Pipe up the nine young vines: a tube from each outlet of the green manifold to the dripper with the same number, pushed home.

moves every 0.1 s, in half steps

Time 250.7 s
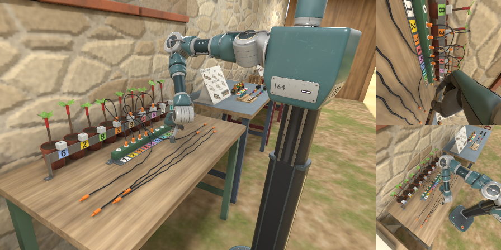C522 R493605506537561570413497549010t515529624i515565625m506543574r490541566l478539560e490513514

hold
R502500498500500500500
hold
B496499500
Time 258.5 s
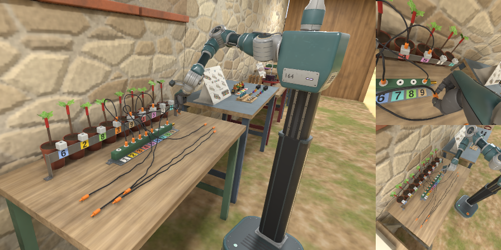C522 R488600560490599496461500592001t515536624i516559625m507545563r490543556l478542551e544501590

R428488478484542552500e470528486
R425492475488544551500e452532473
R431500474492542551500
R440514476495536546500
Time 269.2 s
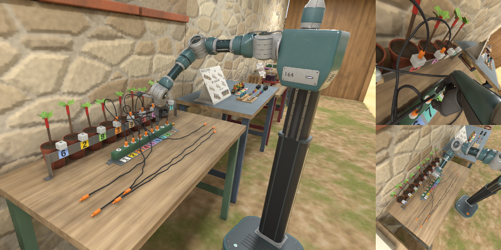C522 R463615554496600500504500600009t515529624i516564625m506544574r490540565l479538558e515514564

R541462502500478482500r500500502
R562468505503470473500r500500501l500501501
R582480503507460464500
R595488503510452459500t500501500
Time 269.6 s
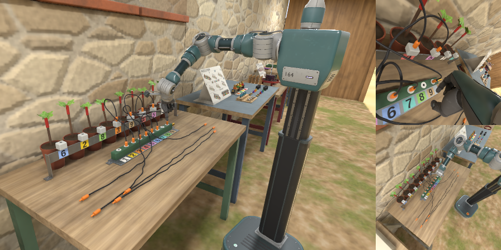C522 R475610555513599503485499599011t515528625i515565625m506544574r490540566l479539559e521511572

R602496501514448458500l500500501
R602498501518448457500
R604504501522450459500
R604508499527450462500
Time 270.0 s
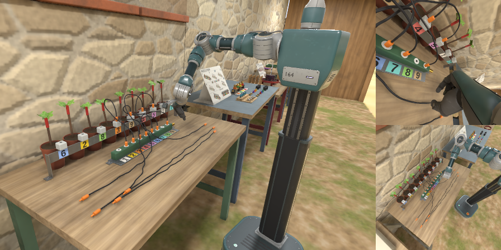C522 R499609556539588529445497584010t515529625i515565625m506544574r490540566l478539560e524510575

R606514498530448465500
R605516496530450467500
R598516498529456472500
R584514499528462478500
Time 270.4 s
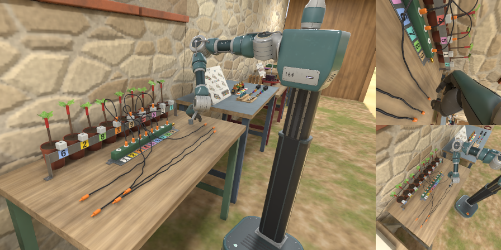C522 R520612557541569560419496559010t515529625i515565625m506544574r490540566l479539560e518515568

R563512499521472485500
R543508499514482491500
R522502499507492494500
hold
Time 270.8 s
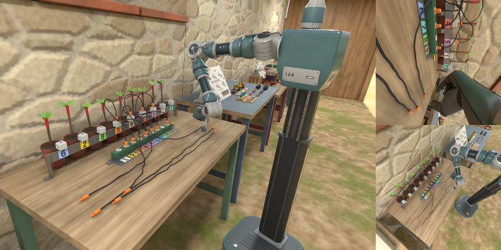C522 R527613557537561571413497549010t515529625i515565625m506544574r490540566l479539560e514521561

R502500500500500500500
hold
hold
B493498500
B480495500
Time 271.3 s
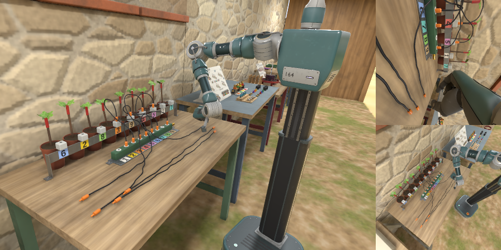C522 R527613558537560571413497549010t515529625i515565625m506544574r490540566l479539560e515521562

B464491499
R508498509 B453488499
B446486498
B445486499
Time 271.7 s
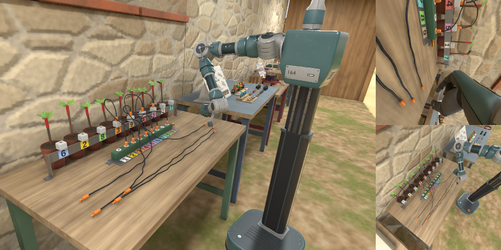C522 R537613574537561570413496549010t515529625i515565625m506544574r490540566l479539560e524521578

B448487499
B457489499
B469492499
B483496500
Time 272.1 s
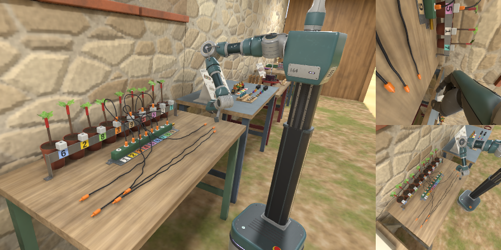C522 R547613593537561570413496549010t515529625i515565625m506544574r490540566l479539560e534521595

hold
hold
hold
hold
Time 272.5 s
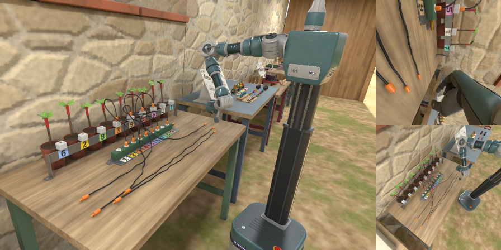C522 R546613591537561570413496549010t515529625i515565625m506544574r490540566l479539560e534521596

hold
hold
hold
hold
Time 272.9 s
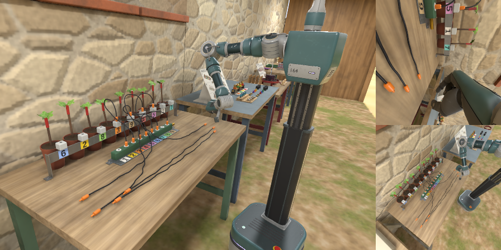C522 R547613592537561570413496549010t515529625i515565625m506544574r490540566l479539560e534521596

hold
hold
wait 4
R502512500
R502528500
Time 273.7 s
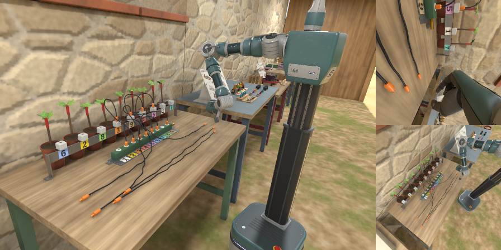C522 R547614592537561570413496549010t515529625i515565625m506544574r490540566l479539560e534521596

R502550498500502500500
R501568496500504500500
R501576496
R502570498500502500500
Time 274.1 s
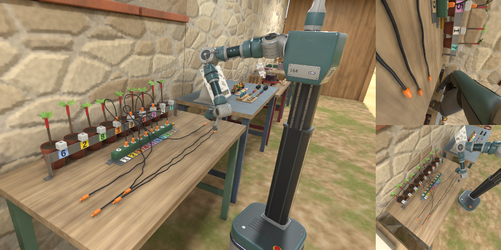C522 R547627591539560570414496551010t515529625i515565625m506544574r490540566l479539560e532530587

R502556500
R502542500
R502528500
R502516500
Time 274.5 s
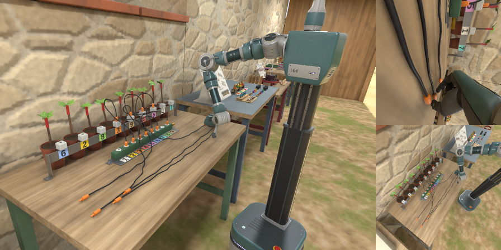C522 R547637591539560570414497551010t515529625i515565625m506544574r490540566l479539560e531536582

R502506500
hold
hold
Rt502505500i500496500
hold
